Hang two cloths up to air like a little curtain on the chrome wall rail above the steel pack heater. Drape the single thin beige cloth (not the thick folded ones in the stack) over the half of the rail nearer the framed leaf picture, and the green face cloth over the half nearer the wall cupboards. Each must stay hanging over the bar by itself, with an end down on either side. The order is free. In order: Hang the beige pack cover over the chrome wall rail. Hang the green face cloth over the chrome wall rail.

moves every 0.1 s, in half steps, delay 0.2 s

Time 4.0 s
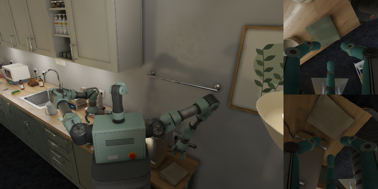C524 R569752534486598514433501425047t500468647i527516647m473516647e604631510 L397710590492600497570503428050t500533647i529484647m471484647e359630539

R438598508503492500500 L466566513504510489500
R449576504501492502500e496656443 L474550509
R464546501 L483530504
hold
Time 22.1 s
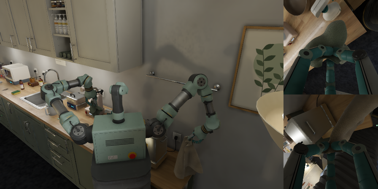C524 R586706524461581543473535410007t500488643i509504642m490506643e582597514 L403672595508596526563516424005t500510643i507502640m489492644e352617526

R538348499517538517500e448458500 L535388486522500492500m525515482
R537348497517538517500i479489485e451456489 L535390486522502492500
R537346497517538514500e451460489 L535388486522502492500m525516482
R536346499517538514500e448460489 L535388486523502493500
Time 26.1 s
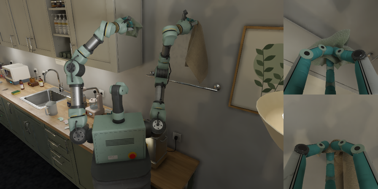C524 R581517568570479568559570460006t500487645i509504642m490504643e532595550 L483519575553493584576547456005t500510644i508503641m489492644e405574507

hold
hold
R496496495500500497500
hold
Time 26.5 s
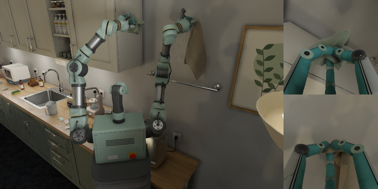C524 R580515569569476568563565459006t500487645i509504642m490504643e532594550 L485515574554490584577547457005t500510644i508503642m489492644e410573507

hold
hold
hold
hold
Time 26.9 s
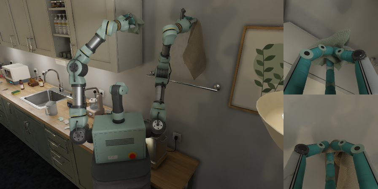C524 R580515569569476568564565459006t500487645i509504642m490504643e533595550 L485515574554490584577547457005t500510644i508503642m489492644e410573506

R495496494 L492498494
hold
hold
hold
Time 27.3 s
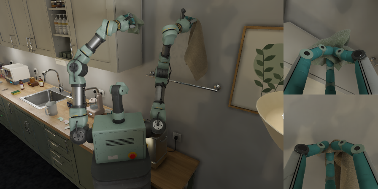C524 R580515569569476568564565458006t500487645i509504642m490504643e532595550 L485515574554490584577547457005t500510644i508503642m489492644e410573506

hold
hold
hold
hold
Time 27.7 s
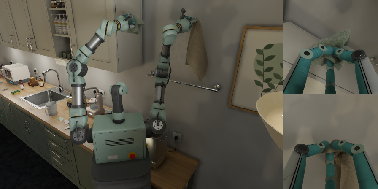C524 R579515569569476568564565459006t500487645i509504642m490504643e532595550 L484515574554490584577547457005t500510644i508503642m489492644e409573506

hold
hold
hold
hold
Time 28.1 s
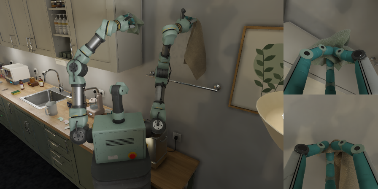C524 R580515569569476568564565459006t500487645i509504642m490504643e532595550 L485515574554490584577547457005t500510644i508503642m489492644e409573506

hold
hold
hold
hold
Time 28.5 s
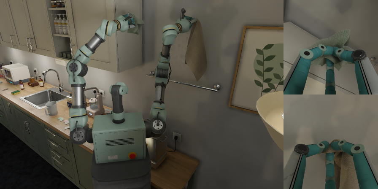C524 R580515569569476568564565459006t500487645i509504642m490504643e532595550 L484515574554490584577547457005t500510644i508503642m489492644e409573506

hold
hold
hold
hold
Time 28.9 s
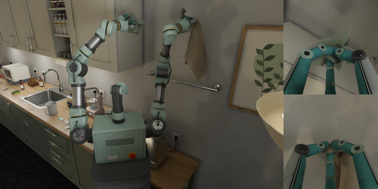C524 R580515569569476568564565459006t500487645i509504642m490504643e532595550 L485515574554490584577547457005t500510644i508503642m489492644e409573506

hold
hold
hold
hold
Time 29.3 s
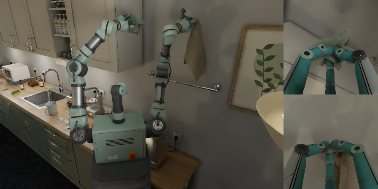C524 R580515569569476568564565459006t500487645i509504642m490504643e532595550 L484515574554490584577547457005t500510644i508503642m489492644e409573506

hold
hold
hold
hold
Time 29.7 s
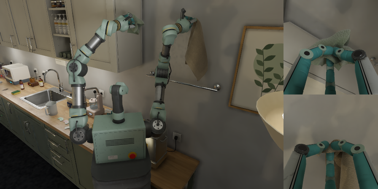C524 R580515569569476568564565459006t500487645i509504642m490504643e532595550 L485515574554490584577547457005t500510644i508503642m489492644e409573506

hold
hold
hold
hold
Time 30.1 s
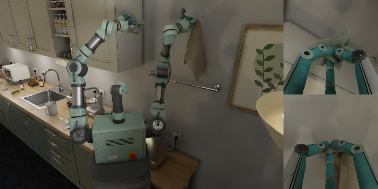C524 R580515569569476568564565459006t500487645i509504642m490504643e532595550 L485515574554490584577547457005t500510644i508503642m489492644e409573506

hold
hold
hold
hold
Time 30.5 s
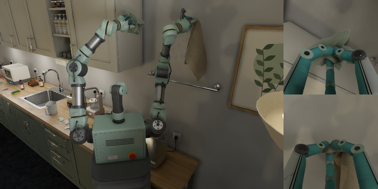C524 R580515569569476568564565459006t500487645i509504642m490504643e532595550 L485515574554490584577547457005t500510644i508503642m489492644e409573506

hold
hold
hold
hold
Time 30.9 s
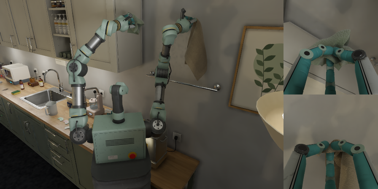C524 R580515569569476568564565459006t500487645i509504642m490504643e532595550 L485515574554490584577547457005t500510644i508503642m489492644e409573506

hold
hold
hold
hold
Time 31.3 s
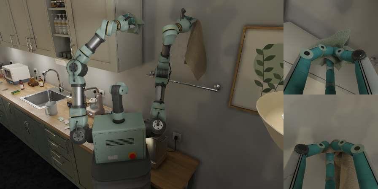C524 R580515569569476568564565459006t500487645i509504642m490504643e532595550 L485515574554490584577547457005t500510644i508503642m489492644e409573506

hold
hold
hold
hold
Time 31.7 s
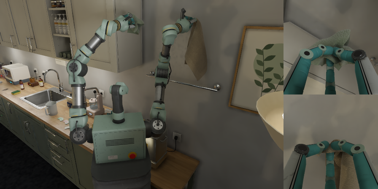C524 R580515569569476568564565459006t500487645i509504642m490504643e532595550 L485515574554490584577547457005t500510644i508503642m489492644e409573506

hold
hold
R503496510503494503500
R512496529505488509500
R521494553509478513500
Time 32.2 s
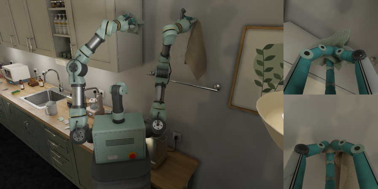C524 R580515569569476568564565459006t500487645i509504642m490504643e532595550 L485515574554490584577547457005t500510644i508503642m489492644e409573506

R528494570510472518500
R533492579513468521500
R536492585514468522500
R536492585514468522500
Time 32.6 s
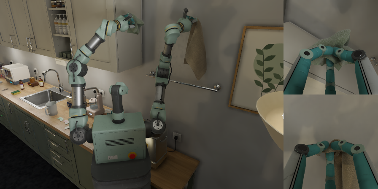C524 R582515576564477573563570466006t500487645i509504642m490504643e534594549 L484515574554490584577547457005t500510644i508503642m489492644e409573506

R536494582515466521500
R544496565515466521500
R556498541517464523500
R568500505515466524500
